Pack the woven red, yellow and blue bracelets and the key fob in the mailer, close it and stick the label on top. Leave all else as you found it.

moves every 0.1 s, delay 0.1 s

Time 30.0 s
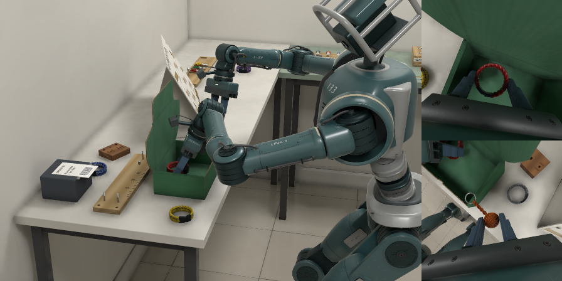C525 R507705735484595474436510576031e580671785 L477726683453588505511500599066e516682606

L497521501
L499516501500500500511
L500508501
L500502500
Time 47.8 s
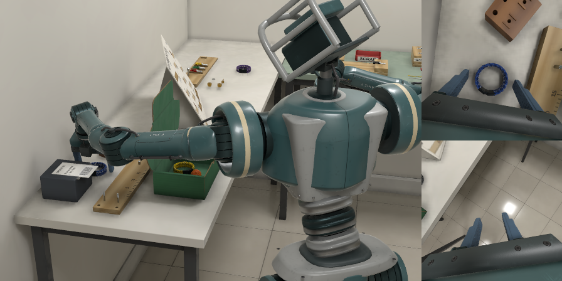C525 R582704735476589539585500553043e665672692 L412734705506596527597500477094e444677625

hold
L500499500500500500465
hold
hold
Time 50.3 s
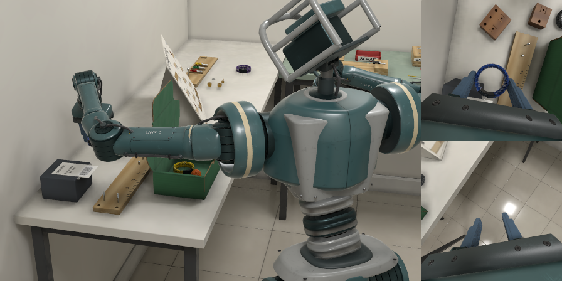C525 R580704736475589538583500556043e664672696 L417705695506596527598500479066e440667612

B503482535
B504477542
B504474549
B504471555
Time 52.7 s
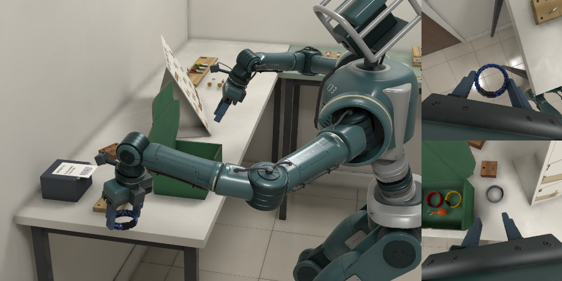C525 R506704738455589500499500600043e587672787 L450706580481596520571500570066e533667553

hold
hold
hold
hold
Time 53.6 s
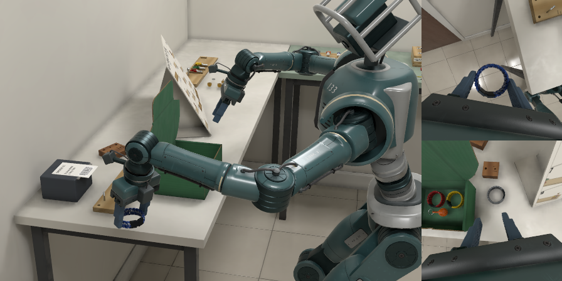C525 R506704738454589500499500600043e587672787 L456706587479596519569501573066e537668550

L525502550501494501500
L522502551501494501500
L519502553502495501500
L517502553502495501500
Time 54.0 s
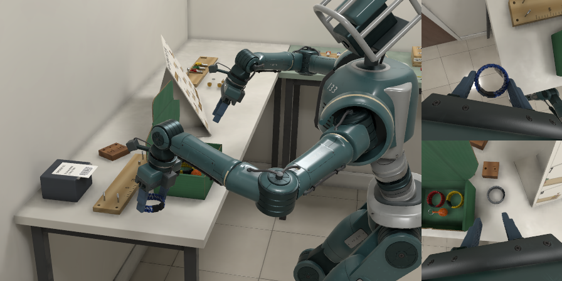C525 R506704738454589500499500600043e587672787 L467707608476595518562501578066e536670552

L516502553501494501500
L516502555501494502500
L515502554501494502500
L515502554501495501500
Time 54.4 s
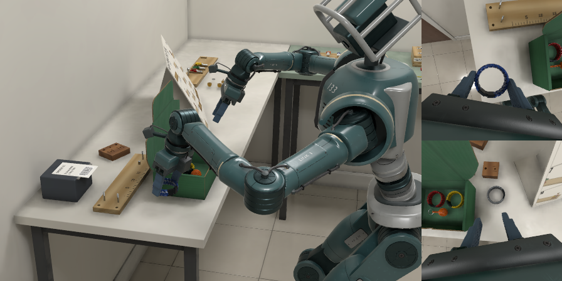C525 R506704738454589500499500600043e587672787 L474708631472594518556501583066e528673562

L514502554501495501500
L514502554501494502500e480503538
L514502555502494502500
L512502555502494501500
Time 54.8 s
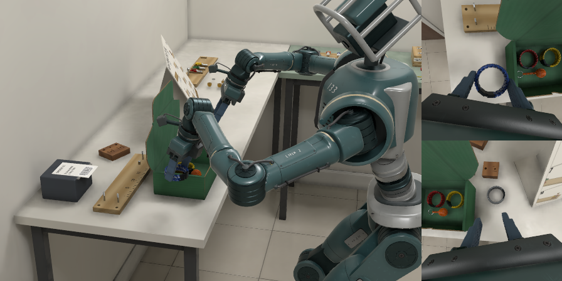C525 R506704738454589500499500600043e587672787 L480708654469594517549501587066e520675578

L510502555501495501500
L507502555501495502500
L504503556501494502500
L499506554501494501500
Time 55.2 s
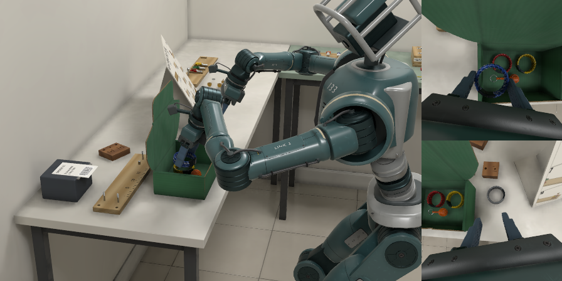C525 R506704738454589500499500600043e587672787 L484709677466593516542500591066e515676599

L495517542501496501500
L492529529501498501500
L492534514
L493531505
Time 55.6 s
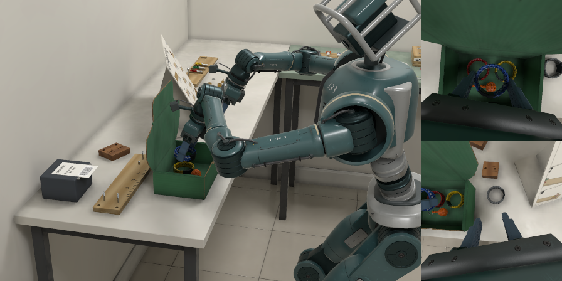C525 R506704738454589500499500600043e587672787 L482718693464592514537500593066e515680612

L495525500
L498518499
L499510500
hold
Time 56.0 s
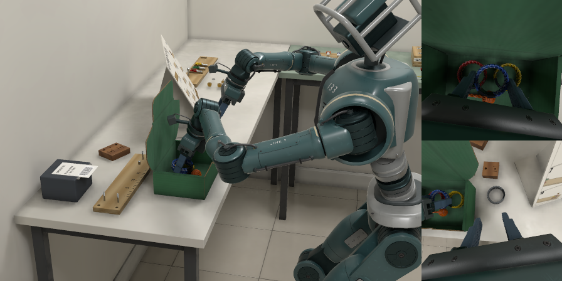C525 R506704738454589500499500600043e587672787 L480727693464592515537500593066e516683612

hold
hold
L500499500500500500511
hold
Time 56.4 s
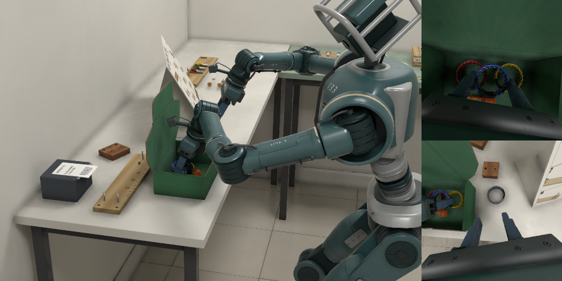C525 R506704738454589500499500600043e587672787 L480728693464592515537500593069e516683612

hold
hold
L502492499
L504478499
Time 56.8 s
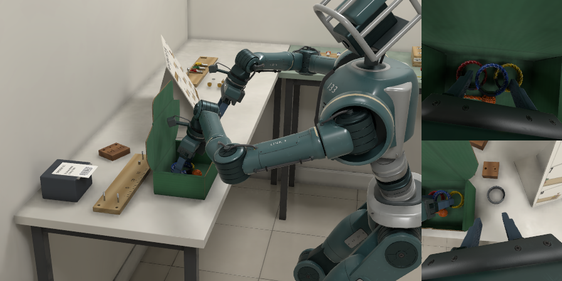C525 R506704738454589500499500600043e587672787 L480727693464592515537500593077e516683612

L507464498500500500460
L511455496501501501460
L519458491503505502460
L528468485506510503460
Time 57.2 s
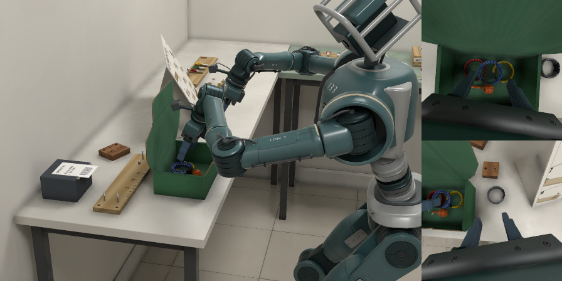C525 R506704738454589499499500600043e587672787 L485710691463591518540498592058e514676609

L535476481508514504462
L538481479508516504500
R498495500500497500477 L535482480508516504500
R493487500500491500500 L529483481509516504500
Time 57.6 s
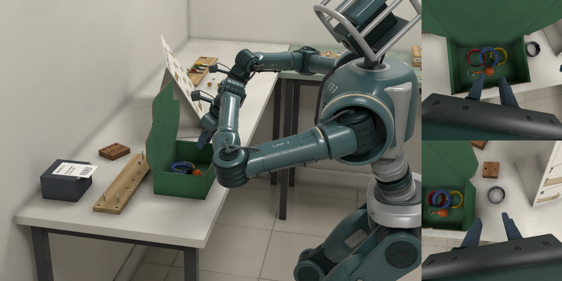C525 R506704738454589499497500600040e587671787 L500701683463586536559492581022e516677592

R489479500501486500500 L523483483509516504500
R486474500501483499500 L516483484509516504500
R485474500501482499500 L510483486509516504500
R485475499500481500500 L505483486509517504500
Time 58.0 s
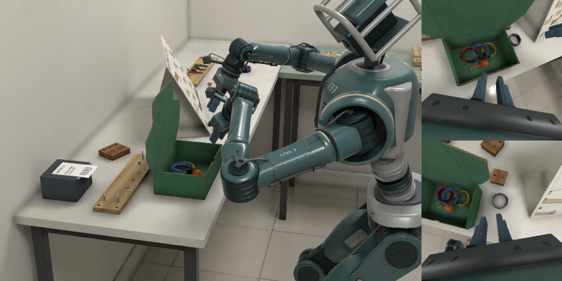C525 R501694738457590489474499597020e583668786 L507693676468578555576486563020e521678576

R486478500500481500500 L500483487509517504500
R486480500501481499500 L495482489509516505500
R485483500501481499500 L490482490509516505500
R485485500501481500500 L487482491509516504500
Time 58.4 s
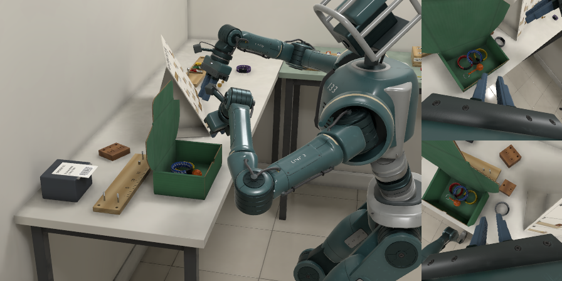C525 R495685738462590478449499586020e577665783 L506686671479568570590485542020e528677564

R486488501501481500500 L482482491509516505500
R486489501501481500500 L477481492509516505500
R486491500501481499500 L472482493509516505500
R486493500501481499500 L466482495509516505500
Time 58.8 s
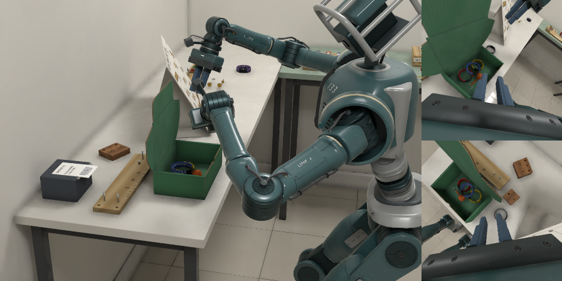C525 R489680738470591470427499569020e570662778 L497678668492557582597487518020e530678561

R486495501500481500500 L460483496509516505500
R486498502500482500500 L455483498509516504500
R486500502501482499500 L452484499509515504500
R487503501501481499500 L451484500508514505500
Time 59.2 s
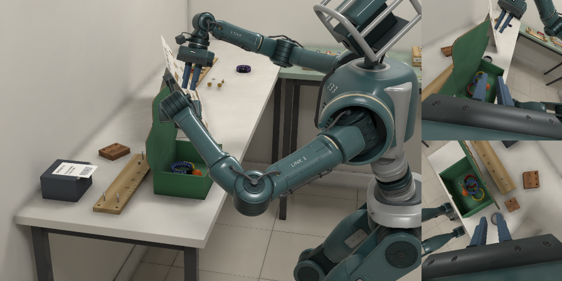C525 R483679739480591463412500547020e562659771 L479671667509545589600492494020e523679572

R488504500501482500500 L454486499507513505500
R490505501501485500500 L460488500506511504500
R492503501501488500500 L468491500505508503500
L482496500
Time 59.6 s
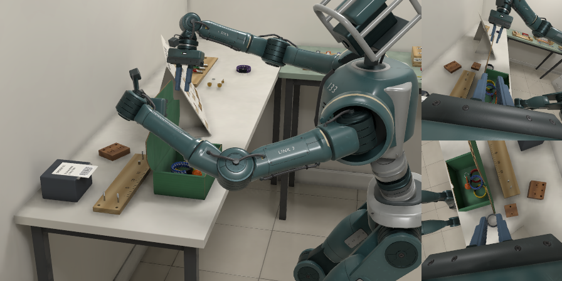C525 R479680739489591461403500526020e556655763 L462665667522538590597499477020e515671590

R499500500 L494499499500501501500
hold
R499500500500500500500 L500500500
hold
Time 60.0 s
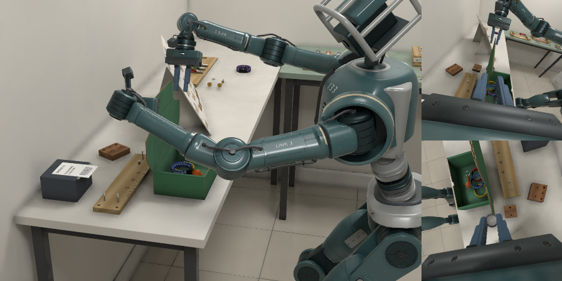C525 R478680739490591461403500524020e555655762 L460665666522538590597500476020e514670592

R500500500
R500502499 L501501503
R498510495 L503505513501500502500
R496517492500499501500 L505509523
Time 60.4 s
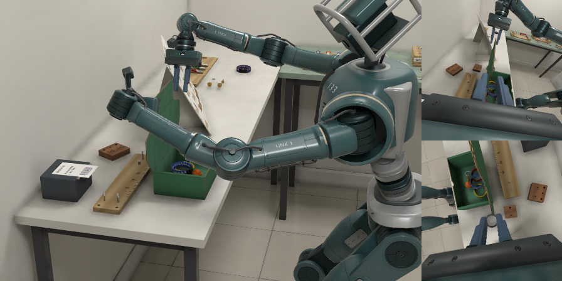C525 R478682738490591461403500524020e555656762 L461666669522537590597501476020e514671592

R496520491 L505511525500499502500
R498519492 L505508521500499501500
R499517492 L503505511
R499513494500500500494 L501501503500500500494
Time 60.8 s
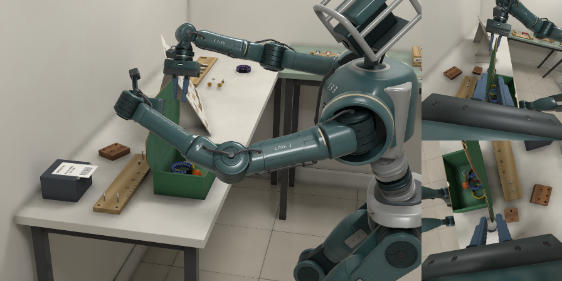C525 R477690735490591461403499523020e555660762 L463669677520537590597503477020e515674595

R499507497 L500500500
L500500500500500500494
R500500500500500500495
L500500500500500500497
